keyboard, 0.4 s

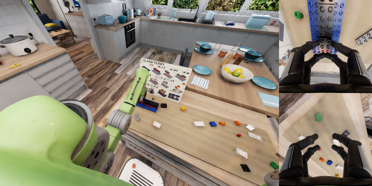R 690 520 72, 0 100 0, -84 0 -55, 36, tips 18 -26 146, 18 26 147, -18 26 147, -18 -26 147. L 14 607 473, 0 100 0, -40 0 -92, 25, tips 18 19 146, 18 -22 146, -18 -5 142, -18 6 142. Base. Camera 670, 0 75 66, 100 0 0

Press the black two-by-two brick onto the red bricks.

L> d1 f2 s1 x15
